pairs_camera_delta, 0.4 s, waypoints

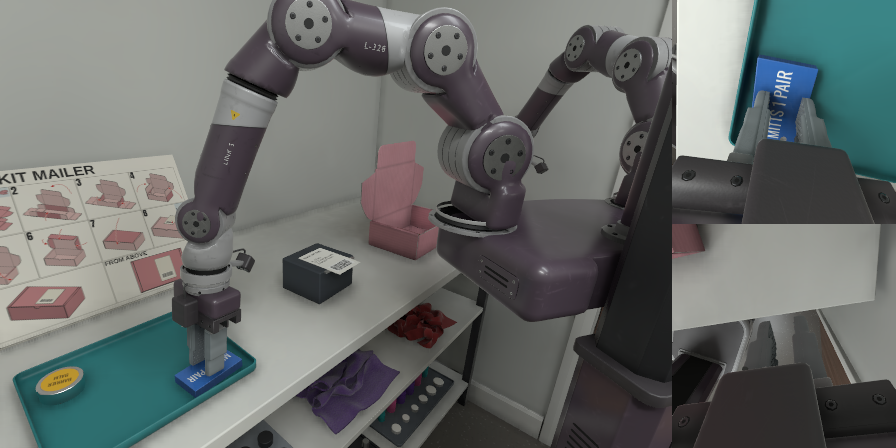R 503 -74 1148, -14 90 42, 66 -23 72, 20. L -197 206 565, -9 96 26, -82 -22 54, 28. Base. Camera 423, 4 -94 -34

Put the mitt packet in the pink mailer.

R: position x=-1 y=+0 z=+0 rotation rx=+0.0 ry=+0.0 rz=-0.1 | L: position x=-12 y=-5 z=+11 rotation rx=-0.1 ry=+0.1 rz=-0.1 grip=+10 | base forward=+0 left=+0 turn_left=+0.0
